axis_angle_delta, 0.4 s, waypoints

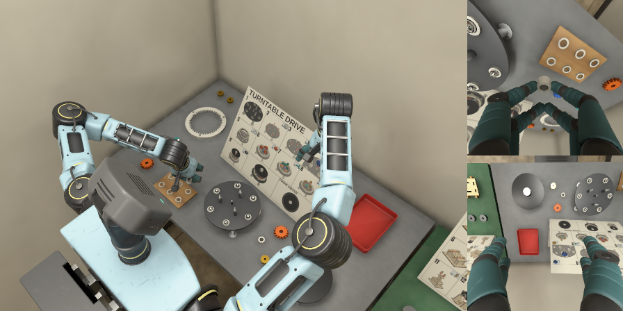R 554 -118 379, 0 0 -100, 0 100 0, 112, tips 19 -66 131, 19 66 131, -19 66 131, -19 -66 131. L 407 286 110, 30 17 -94, -48 88 0, 15, tips 18 14 130, 19 -17 130, -19 -7 128, -19 5 128. Base. Camera -69 -455 1310, 42 45 -79, 70 -71 -4

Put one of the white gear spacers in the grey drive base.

right position: 0.0 0.0 0.0; rotation: 0.96 0.23 0.14 0.1
left position: 3.0 -12.5 2.0; rotation: -0.01 0.00 -1.00 28.2; gripper: 0.1; thumb: 0.0 -0.9 -0.3; index: 0.0 1.5 -0.6; middle: 0.0 0.5 -0.2; ring: 0.0 -0.5 -0.2
base: 0.0 0.0 0.0
